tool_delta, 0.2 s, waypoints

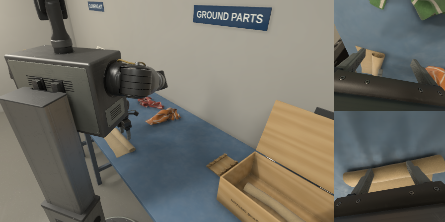R -272 760 1042, 0 100 0, 61 0 -79, 80. L -397 718 1219, 26 91 -33, 79 0 62, 110. Base. Camera 803, -1 49 87, 100 1 0

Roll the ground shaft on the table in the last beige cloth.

R478500501500500500500 L500500500499500501500 B500500500
